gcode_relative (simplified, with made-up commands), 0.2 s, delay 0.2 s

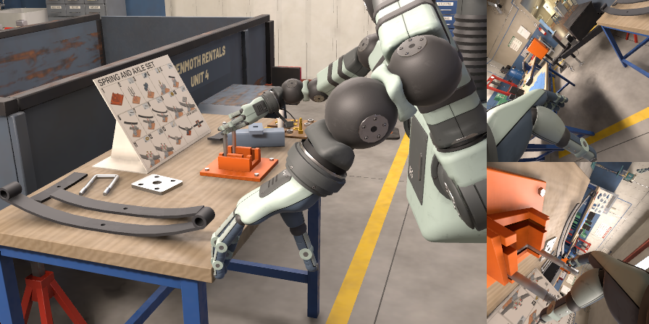R 533 -572 926, 86 -26 -44, 30 95 2, 81, tips 13 -9 103, 20 86 105, 5 89 105, -8 34 55. L 370 421 1058, 0 0 -100, -100 0 0, 81, tips 13 10 103, 18 -89 104, 3 -89 105, -11 -90 102. Base. Camera 330 1003 1388, 10 -94 -34, -99 -10 -3

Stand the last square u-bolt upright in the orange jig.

T1 G91 G1 X-6.6 Y1.7 Z15.8
